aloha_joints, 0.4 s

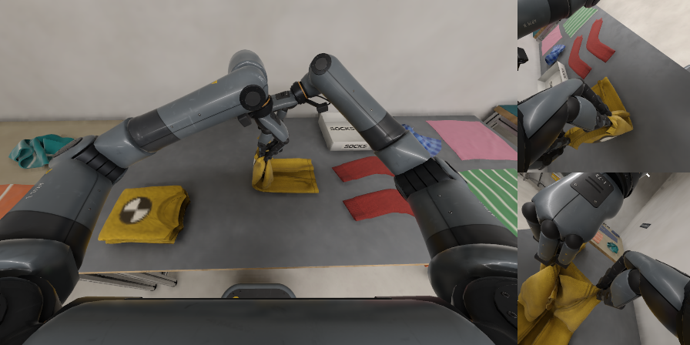R joints 56 40 -33 88 105 -76 -47, 594 -23 990, -3 29 -96, -6 95 29, 0, tips 15 36 123, 24 50 125, 6 51 126, -13 47 121. L joints 66 39 -49 113 83 -90 -5, 476 -21 990, -1 30 -96, -6 95 30, 0, tips 15 -39 124, 24 -51 125, 6 -53 125, -13 -48 121. Torso joints 609. Base. Head 0 52. Camera 125 0 1357, 62 0 -79, 0 -100 0
[1.151, 0.673, -0.856, 1.974, 1.456, -1.570, -0.093, 0.00, 0.015, -0.039, 0.124, 0.024, -0.051, 0.125, 0.006, -0.053, 0.125, -0.013, -0.048, 0.121, 0.970, 0.692, -0.570, 1.534, 1.824, -1.330, -0.819, 0.00, 0.015, 0.036, 0.123, 0.024, 0.050, 0.125, 0.006, 0.051, 0.126, -0.013, 0.047, 0.121, 0.609, 0.000, 0.000, 0.000, -0.002, 0.908]

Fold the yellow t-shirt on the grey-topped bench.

[1.166, 0.653, -0.866, 1.941, 1.451, -1.570, -0.101, 0.00, 0.023, -0.079, 0.103, 0.022, -0.028, 0.113, 0.006, -0.040, 0.118, -0.013, -0.048, 0.121, 0.973, 0.689, -0.564, 1.506, 1.831, -1.339, -0.841, 0.00, 0.022, 0.073, 0.105, 0.022, 0.026, 0.112, 0.006, 0.039, 0.119, -0.013, 0.047, 0.121, 0.609, 0.000, 0.000, 0.000, 0.000, 0.908]
